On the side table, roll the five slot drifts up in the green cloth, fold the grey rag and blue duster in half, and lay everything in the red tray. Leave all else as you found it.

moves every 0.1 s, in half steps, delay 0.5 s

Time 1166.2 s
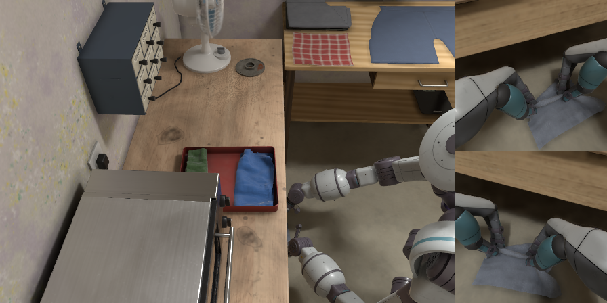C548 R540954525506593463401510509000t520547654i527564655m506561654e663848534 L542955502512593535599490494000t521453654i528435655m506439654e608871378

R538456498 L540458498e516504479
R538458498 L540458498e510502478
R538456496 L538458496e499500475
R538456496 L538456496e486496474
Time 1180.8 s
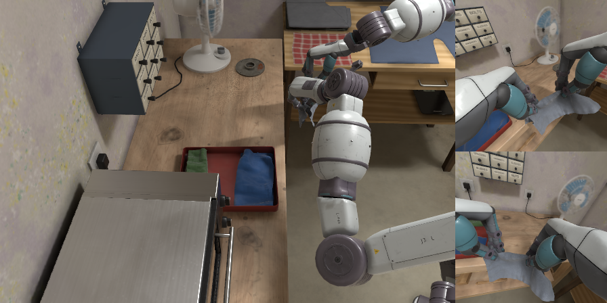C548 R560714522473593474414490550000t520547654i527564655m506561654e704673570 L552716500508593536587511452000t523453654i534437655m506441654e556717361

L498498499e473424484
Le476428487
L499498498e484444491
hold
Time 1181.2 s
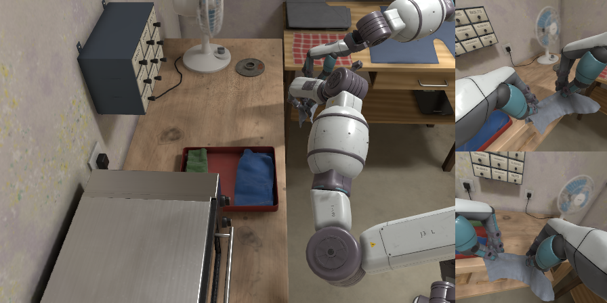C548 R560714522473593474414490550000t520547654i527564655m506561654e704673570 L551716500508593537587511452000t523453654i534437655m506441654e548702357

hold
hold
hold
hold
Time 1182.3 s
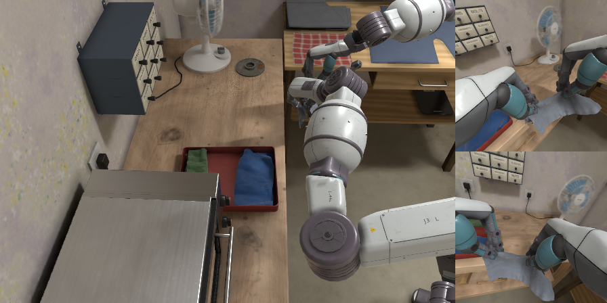C548 R560714522473593474414490550000t520547654i527564655m506561654e704673570 L551716500509593537587511453000t523453654i534437655m506441654e543687354

B510476519
B512473522
B513470524
B514468526
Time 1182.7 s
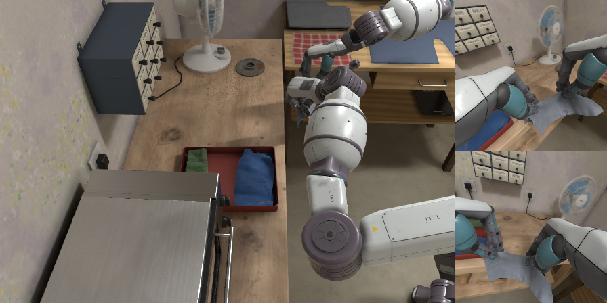C548 R557714523474593473413490548000t520547654i527564655m506561654e700673575 L549716501508593537589511455000t523453654i534437655m506441654e545687355

B515466527
B516464529
B516463530
B517462531
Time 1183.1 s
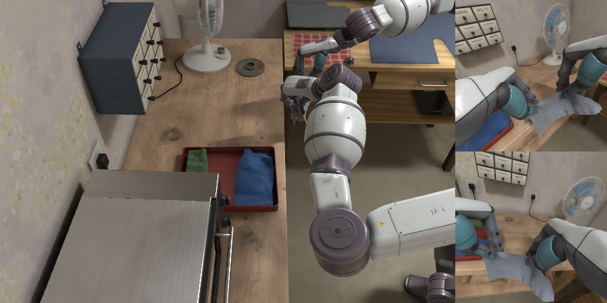C548 R552714525475593472410490543000t520547654i527564655m506561654e693673583 L545715503506593537591511460000t523453654i534437655m506441654e548687357

B517461532
B517461532
B517461531
B517462530
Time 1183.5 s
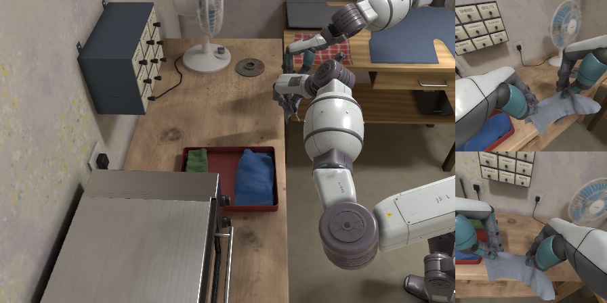C548 R542714529478593469407490535000t520547654i527564655m506561654e676673601 L538716506502593538594511468000t523453654i534437655m506441654e555687361

B516464530
B515465529
B514467527
B513469525
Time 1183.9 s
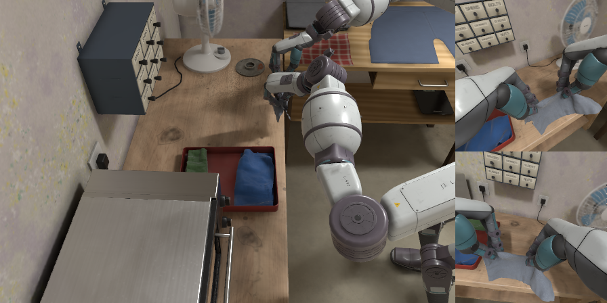C548 R534714531481593468404490527000t520547654i527564655m506561654e663673612 L531716508499593538597511476000t523453654i534437655m506441654e559687364

B512472522
B511475520
B509479517
B507482514
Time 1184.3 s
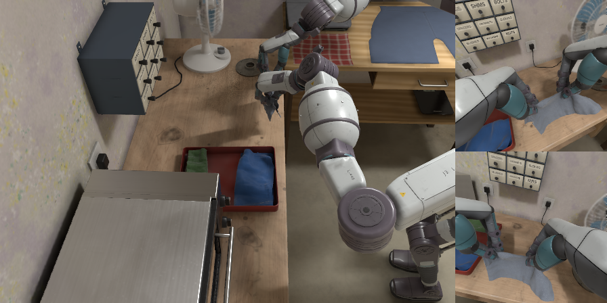C548 R523714533484593466402490518000t520547654i527564655m506561654e642673628 L523716510496593537598511485000t523453654i534437655m506441654e565687370

B506486511
B504490508
B503494505
hold
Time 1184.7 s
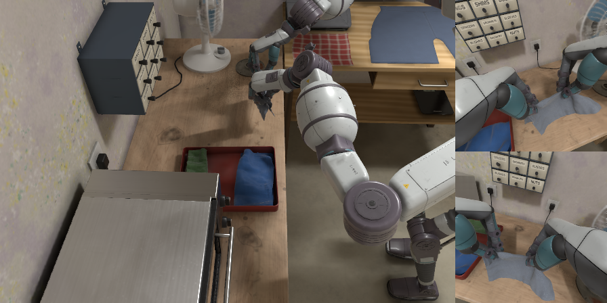C548 R516714534486593465401490512000t520547654i527564655m506561654e629673635 L517716511493593537599511491000t523453654i534437655m506441654e568687373

hold
hold
hold
hold
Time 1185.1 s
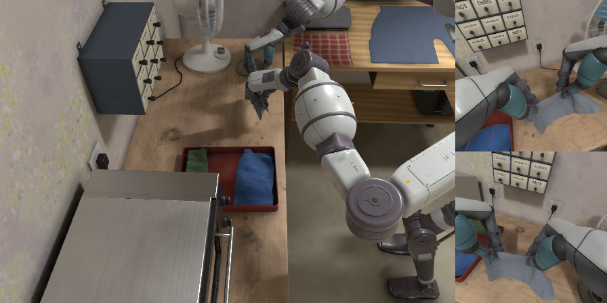C548 R514714534487593465401490509000t520547654i527564655m506561654e624673639 L515716511492593537599511494000t523453654i534437655m506441654e569687375

hold
hold
hold
hold
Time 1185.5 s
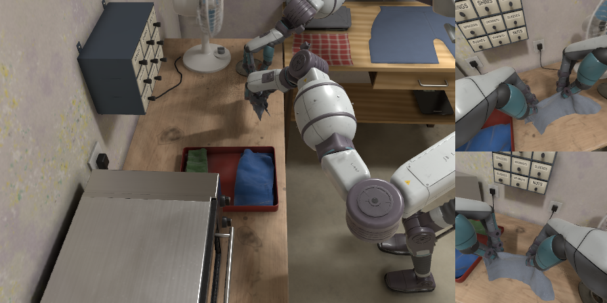C548 R514714534487593465401490509000t520547654i527564655m506561654e624673639 L515716510492593537599511494000t523453654i534437655m506441654e569687375

hold
hold
hold
R500500500 L500500500
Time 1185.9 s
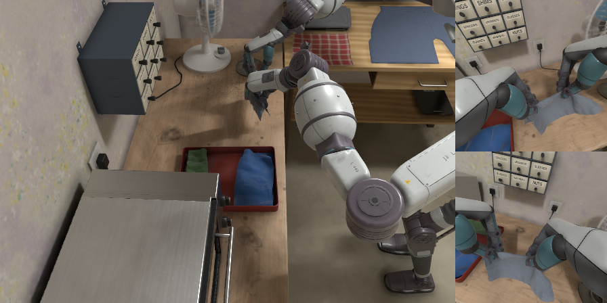C548 R514714534487593465401490509000t520547654i527564655m506561654e624673639 L515716511492593537599511494000t523453654i534437655m506441654e569687375

hold
hold
hold
hold
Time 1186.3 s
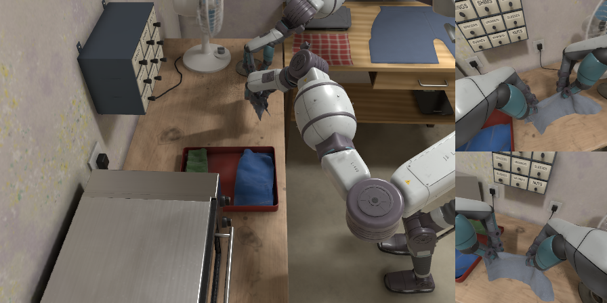C548 R514714534487593465401490509000t520547654i527564655m506561654e624673639 L515716511492593537599511494000t523453654i534437655m506441654e569687375

hold
hold
hold
hold
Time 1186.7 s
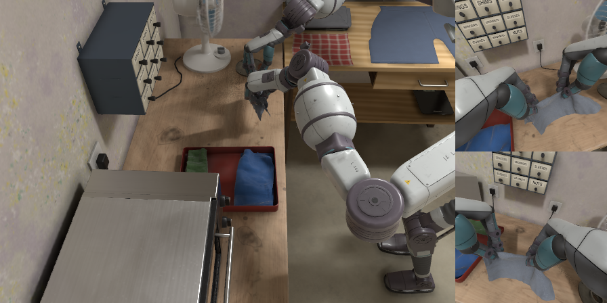C548 R514714534487593465401490509000t520547654i527564655m506561654e624673639 L515716511492593537599511494000t523453654i534437655m506441654e569687375

hold
R500506500 L500506500
R502512501501502498500 L502512499501500498500
R504520499499502496500 L502520499499502496500
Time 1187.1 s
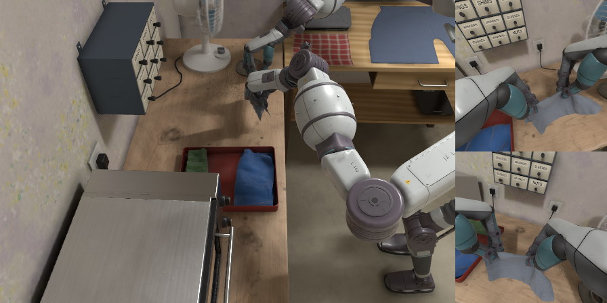C548 R514714534487593465401490509000t520547654i527564655m506561654e624673639 L515716511492593537599511494000t523453654i534437655m506441654e569687375

R505526497499502496500 L502526499499502496500
R506534500499502496500 L504534501499502496500
R506540500500502494500 L504538501500504494500
R504542499500502494500 L500540500500504492500e505510497
R499542498500504494500 L496542499500504492500e504508499
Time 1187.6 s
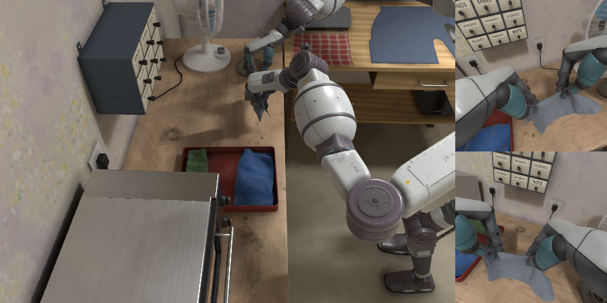C548 R514716534488593465401491510000t520547654i527564655m506561654e623674638 L515717511493593537599510494000t523453654i534437655m506441654e570688375

R492542500500504492500 L488540499500502492500e501510502
R485542500499502489500 L484540500498502491500e500510508
R481540503499500489500 L477538502499502489500e497508512
R477536502499502489500 L475534501499502489500e494502513
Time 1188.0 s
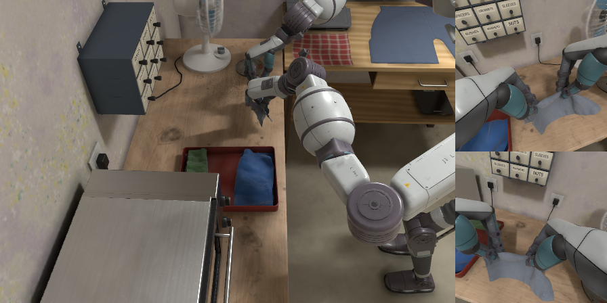C548 R515723534491593464401495511000t520547654i527564655m506561654e623677638 L516725511498593536599505491000t523453654i534437655m506441654e571691375

R474536503501502490500 L473534501499502489500
R470532502499502489500 L468528502499500489500
R468530504499502489500 L466528501501500490500
R466528503499502489500e470502479 L466526503501502490500
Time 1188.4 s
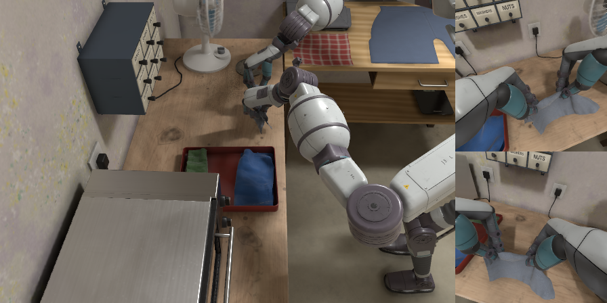C548 R513732533496593464401501513000t520547654i527564655m506561654e620680635 L514733511505593535599499489000t523453654i534437655m506441654e571693376

R464526505499502489500e472500480 L465524501499502489500
R462524504499502489500e469502475 L462520502498502491500
R462522504501502490500 L460518504498500491500
R462520502500502492500 L460518502498500491500
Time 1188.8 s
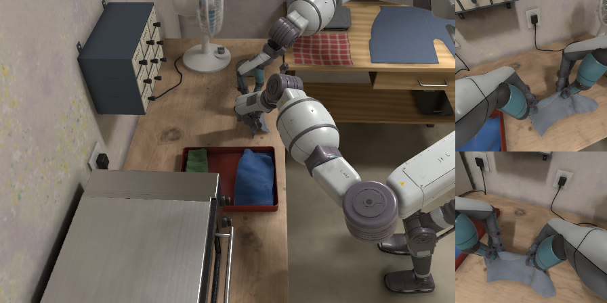C548 R508739534503593463402509514000t520547654i527564655m506561654e615682631 L508740511513593535599490489000t523453654i534437655m506441654e569694380

R466514503500500494500 L464514503498500491500
R470510502500500494500 L469508500500500494500
R478506504499500496500 L479504501
R485506502 L485504500501500498500
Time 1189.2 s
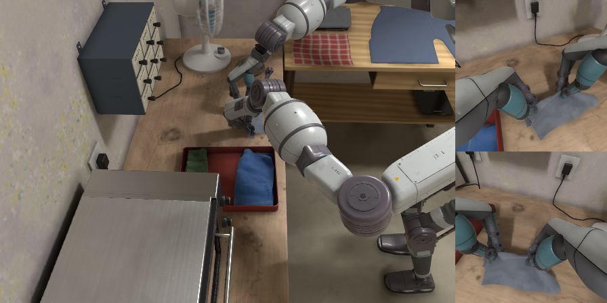C548 R500745535511592462403518515000t520547654i527565655m506561654e608682626 L501745512521592533598483487000t523453654i534437655m506441654e567694385

L492504500
R498502501
R500500500501502498500
R500500500
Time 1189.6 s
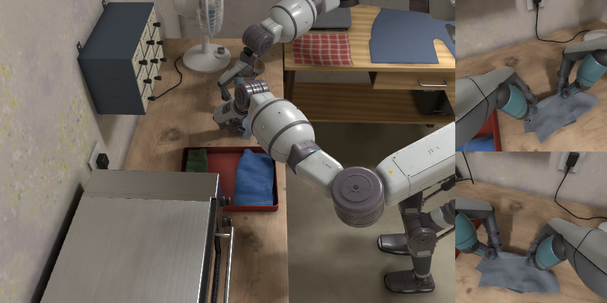C548 R494747535516591461404523515000t520547654i527565655m506561654e603684622 L494748512526591533596477487000t523453654i534437655m506441654e565694390

R500500500500500500500
hold
R502498501 L502498501
R506494502 L506492500
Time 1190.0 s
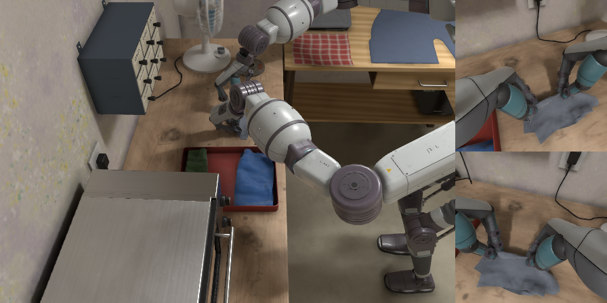C548 R492748535516591461404524515000t520547654i527565655m506561654e603684621 L492748513527591533596476487000t523453654i534437655m506441654e565694391

R510488501 L510486501
R518480501500502500500 L516480500e496484491
R525472501 L523474500498502499500e497482487
R534464499500504500500e515478521 L529464500498504499500e500484485
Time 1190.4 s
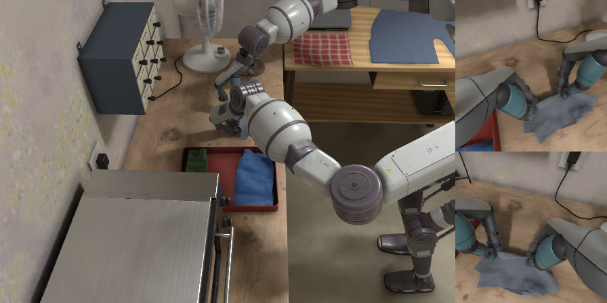C548 R492748535516590461404524516000t520547654i527565655m506561654e603684621 L492748513527591533596476487000t523453654i534437655m506441654e565694391

R538458498 L535458501500504500500e502486484
R544458499500504500500 L541458501500504500500e503484480
R548464499500504500500 L545466502500506500500e503488480
R550470499500504500500 L548470500500506500500e505490481
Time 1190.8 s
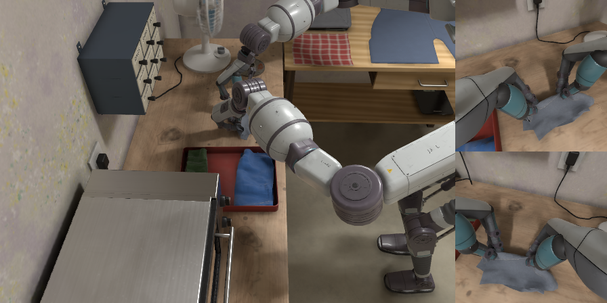C548 R495745536516590461404524517000t520547654i527565655m506561654e605683624 L495745513527591533596476487000t523453654i534437655m506441654e565692389

R550472499499504502500 L549472503501506502500e507492481
R552472500499504502500 L549472501e507492481
R556476501501504502500 L552478500499504502500e505494481
R556478499 L553480502499506502500e505494483
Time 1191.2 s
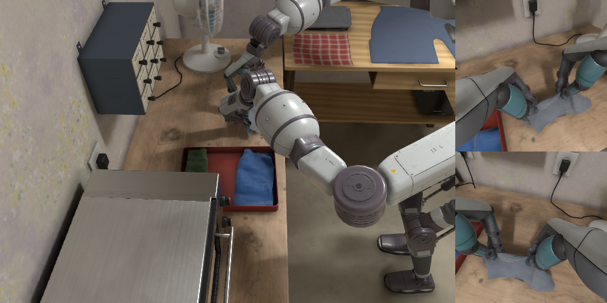C548 R504737535514591460405523520000t520547654i527565655m506561654e610678629 L503737512527591531596477484000t523453654i534437655m506441654e565689385

R556484499499504502500 L555486503500506500500
R556492501499504502500 L554492500500504500500
R560500500500504500500 L556500499499504502500
R560502500500504500500 L558502501501506502500
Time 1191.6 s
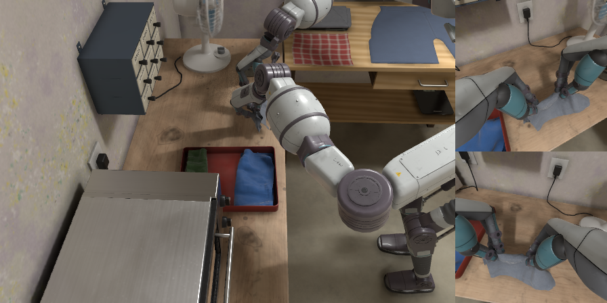C548 R515731535511591460405521523000t520547654i527565655m506561654e617676634 L513731512526591531596479481000t523453654i534437655m506441654e567687381

R559504497499502502500 L556504501501506502500e511504484
R556510499501502502500 L552514500e510506486
R550518499501504502500 L546524500499504502500
R533538501 L527540501
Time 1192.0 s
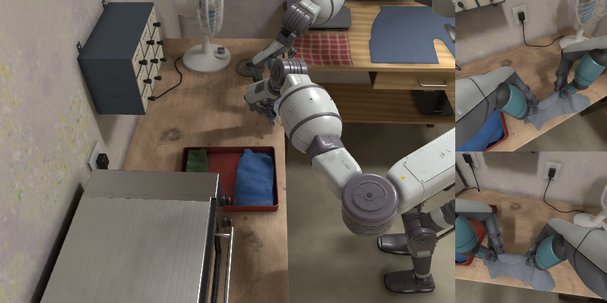C548 R527728535508591460405519526000t520547654i527565655m506561654e625675639 L525729512526592530596480478000t523453654i534437655m506441654e568688377

R510550501e506512500 L504548501501502498500
R487554501499500496500e491512494 L481552501499500496500
R468548502499500496500 L466546501499500496500
R458542503500500494500 L458538503500500494500
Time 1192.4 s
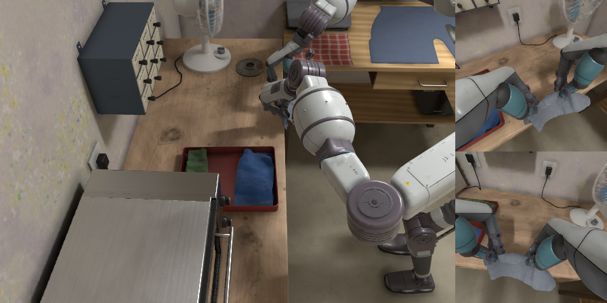C548 R539730535505592461406517528000t520547654i527565655m506561654e632675642 L536731512525592530595483475000t523453654i534437655m506441654e571690374

R451534503498500493500 L454530502500500494500
R453524504497500495500 L456522502499500496500
R462520504499500496500 L462518502499500496500e492500514
R472514503 L470512502e492498512
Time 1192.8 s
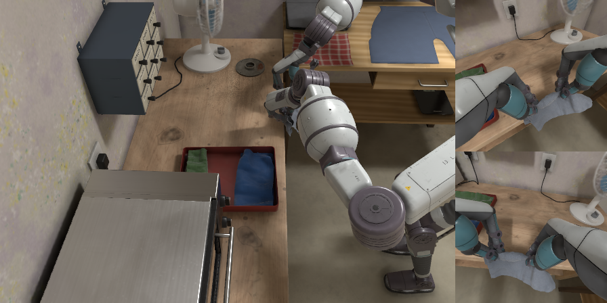C548 R540740535505592460406518530000t520547654i527565655m506561654e631678641 L536740513526592529595482474000t523453654i534437655m506441654e572694375

R481510503501500498500 L479508501e494496507
R489504501 L490504499500498500500
hold
hold
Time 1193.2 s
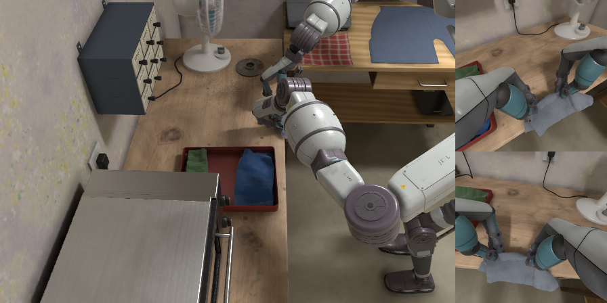C548 R530746536510591459407523529000t520547654i527565655m506561654e625681638 L527747513530591529594477474000t523453654i534437655m506441654e571696379

hold
hold
R502502501 L502504501t501478492i495514495m500503498
R504504501 L504506501t499494496i497501498m499490500
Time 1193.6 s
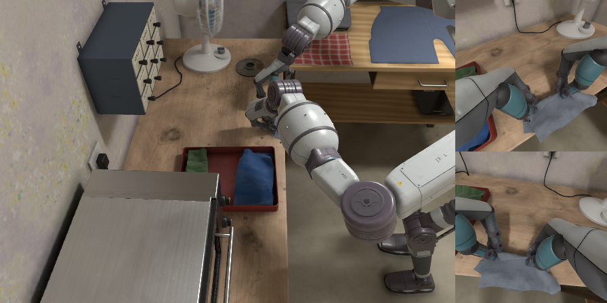C548 R527748536511591459407524529000t520547654i527565655m506561654e624682637 L523748513531591529594476474000t523453654i534437655m506441654e570695380

R506504500 L506506500t499514499i498479502m499474503
R504504499 L506504500t500523500i499476500m500470502
Lt500524501i498477500m500480500
R500502500 Lt500513500i498487498m500490498
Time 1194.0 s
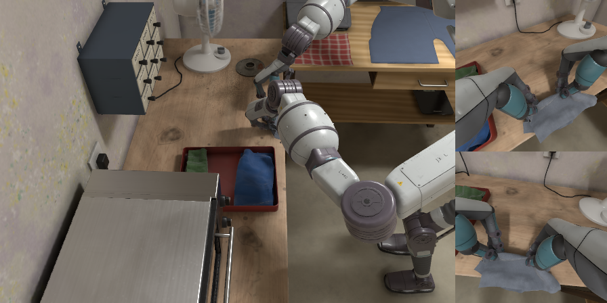C548 R527748536511591459407524529000t520547654i527565655m506561654e624682637 L524748513531591529594476474000t523453654i534437655m506441654e570695380

Lt500504500i499495499m500497499
hold
hold
Lt500499500
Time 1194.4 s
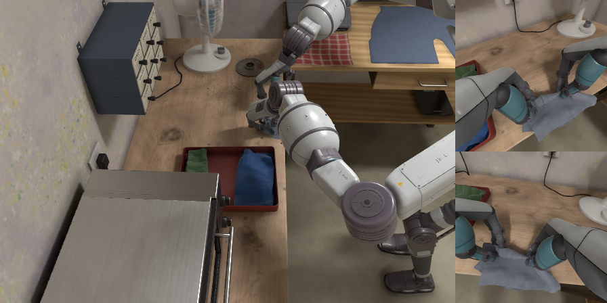C548 R528749536511591459407524529000t520547654i527565655m506561654e624682637 L525749514531591529594476474033t522468653i531417656m505414656e570696379

hold
L500498500
L502486499500502506500
L505470495500502515500
L512454493500502523500
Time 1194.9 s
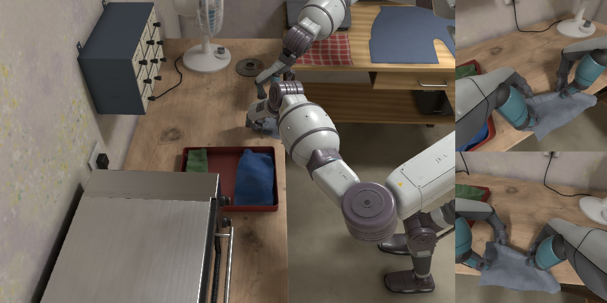C548 R528749536511591459407524529000t520547654i527565655m506561654e624682637 L525749513531591529594476474046t522475653i530409655m506409654e570696379

L518446495501502527500
L524454494502502532500
L529470493502500532500e516498473
L533488492502500532500
R500500500 L535498493502500532500
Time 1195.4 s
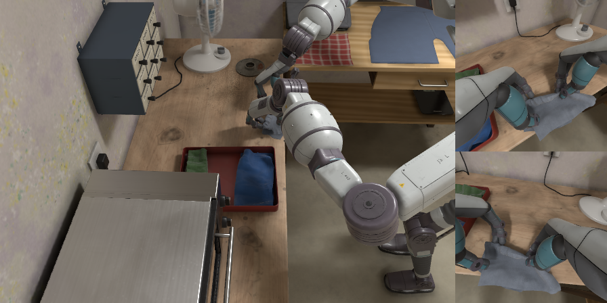C548 R527749536511591459407524529000t520547654i527565655m506561654e624682637 L525744513523593528595485473046t522475653i530409655m506409654e571694377

L539508494502500532500
L540512496502500532500
L543518495502500532500
L541520495502500532500e530542488
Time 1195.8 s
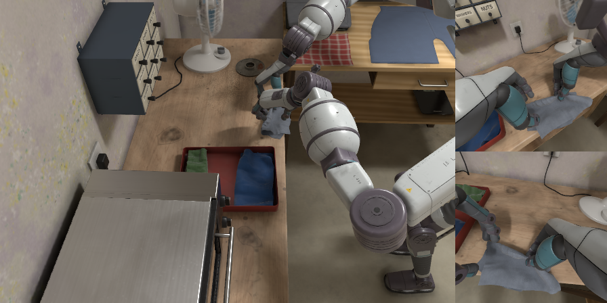C548 R527749536511591459407524529000t520547654i527565655m506561654e624682637 L530736511500595530596508473046t522475653i530409655m506409654e574694371

L536522495504500532500e532544490
L534526499504500532500e533548494
L531536500502498532500e535556499
L527542501502498532500e539558502
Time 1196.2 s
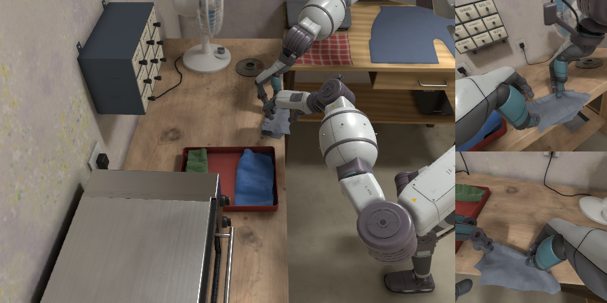C548 R528749536511591459407524529000t520547654i527565655m506561654e624682637 L538738510478592532591531474046t522475653i530409655m506409654e580702368

L522550502504496532500e540560505
L518552503504496530500
L514550504503496528500
L509544505502498523500
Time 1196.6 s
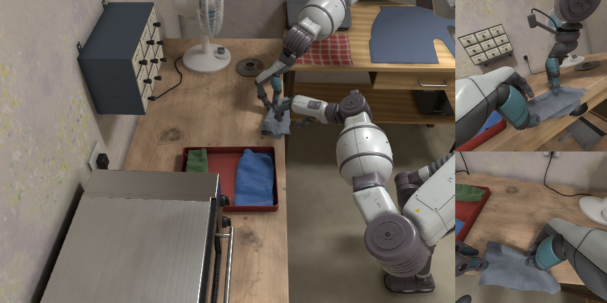C548 R528749536511591459407524529000t520547654i527565655m506561654e624682637 L544742509457584534582552475046t522475653i530409655m506409654e587712366

L505532504502498517500
L504524501501498511500e511516507
L502512501500500506500
hold
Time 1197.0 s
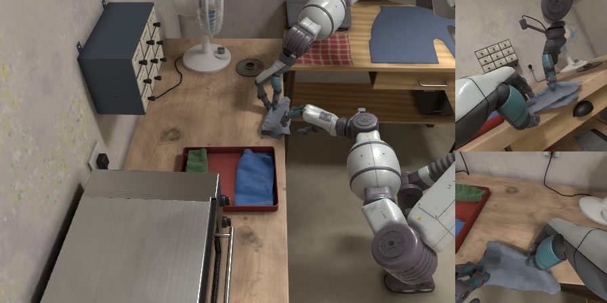C548 R528749536511591459407524529000t520547654i527565655m506561654e624682637 L547751510440572535569569479046t522475653i530409655m506409654e595724368

L500500500500500500500
hold
L499500502
L489500501
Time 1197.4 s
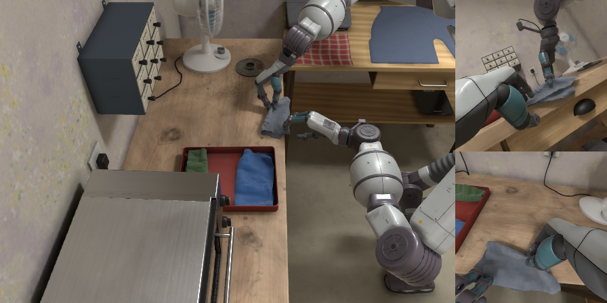C548 R528749536511591459407524529000t520547654i527565655m506561654e624682637 L548756510433565535563575481046t522475653i530409655m506409654e598728369

L480498499
L474498497
L473498499502498501500
L473498499e489490503
L477496500
L486496498
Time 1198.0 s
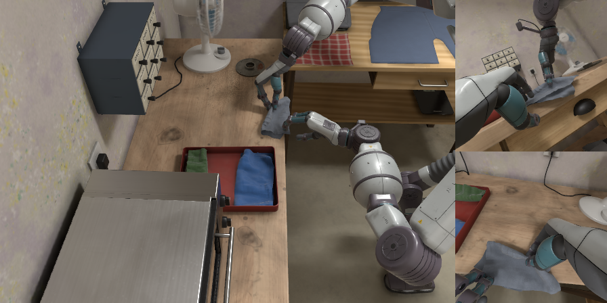C548 R528749536511591459407524529000t520547654i527565655m506561654e624682637 L546756510433565535563575481046t522475653i530409655m506409654e597728369

L496500499
hold
L500500500
Lt500498500i500502500m500501500
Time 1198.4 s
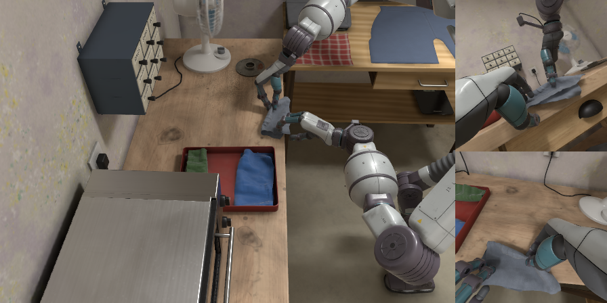C548 R528749536511591459407524529000t520547654i527565655m506561654e624682637 L541755510432565535563576482046t522475653i530409655m506409654e595726370

L500500500t500495500i500505500m500505500
Lt500491500i500509500m500508500
L502498499t500489500i500510500m500510500
L502496499t500493500i500504500
L502496499t500496499i500504499m500502500
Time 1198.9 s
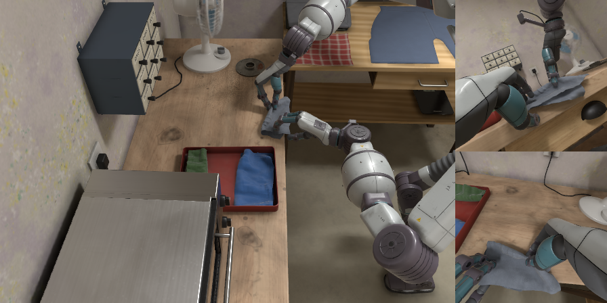C548 R528749536511591459407524529000t520547654i527565655m506561654e624682637 L540755510432565535563576482045t522475653i530409655m506409654e595726369

Lt500501500i500502500m500501500
L502498499t499498500i500504500m500504500
Lt500497499i500502499m500502499
L502498499498500499500t501487497i500507498m500504499
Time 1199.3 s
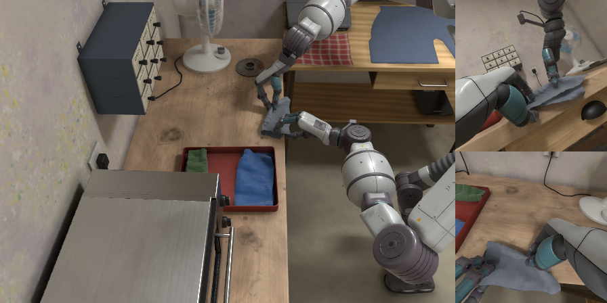C548 R528749536511591459407524529000t520547654i527565655m506561654e624682637 L540755510432565535563576482025t522464653i529419655m506419654e596726369

L502496501t500499500i500501500m500501500
L502496501t500499500i500501500
L502498501t500493498i500505499m500503499
Lt500502501i500498501m500500501
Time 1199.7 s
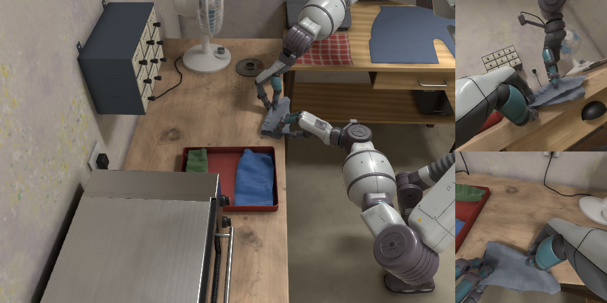C548 R528749536511591459407524529000t520547654i527565655m506561654e624682637 L540754509432565535563576482020t521462653i529423654m506422654e596726369

Lt500496500i500502500m500502500
Lt499506502i500496501m500499501
hold
hold
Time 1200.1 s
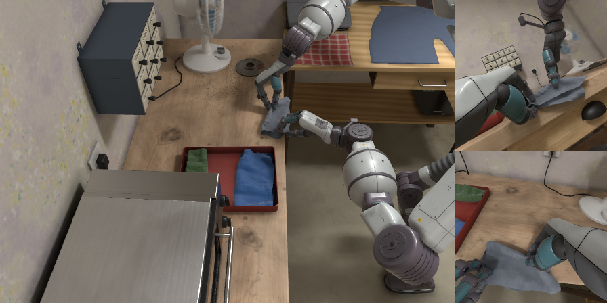C548 R528749536511591459407524529000t520547654i527565655m506561654e624682637 L541754509432565534563575481011t522456652i529426653m506424654e596725369

hold
Lt500501500
hold
Lt500498500i500501500m500502500
L502498499t500496500i500504500m500505500
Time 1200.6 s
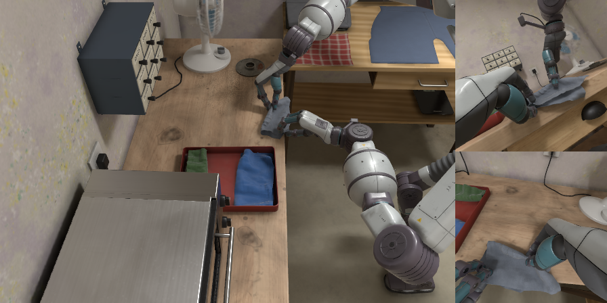C548 R528749536511591459407524529000t520547654i527565655m506561654e624682637 L541754509432565534563575481015t521459653i529424654m506424654e596725369

Lt500496500m500505500
L502498499t500496500i500504500m500505500
L502498499t500496500i500504500m500505500
L504498499t500496500i500504500m500505500
Lt500496500i500504500m500505500
L502500499t500496500i500504500m500506500
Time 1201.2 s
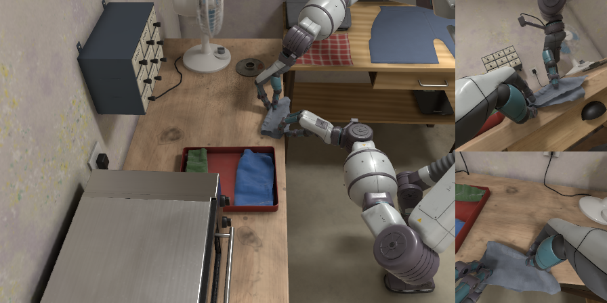C548 R528749536511591459407524529000t520547654i527565655m506561654e624682637 L541753509432565534563575481011t521457653i529426654m506427655e596725369

L501500498t500496500i500504500m500506500
Lt500495500i500505500
Lt500494499i500506499
Lt500497499i500506499
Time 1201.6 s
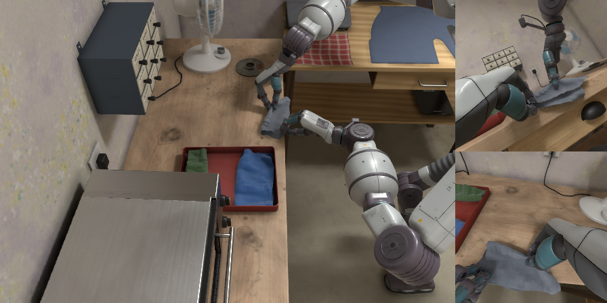C548 R528749536511591459407524529000t520547654i527565655m506561654e624682637 L542753509432565534563575481000t521452653i529431654m506434655e596725368

Lt501488496i500508497m501504497
Lt502480493i500513495m501507496
Lt502473490i499516493m501508495
hold
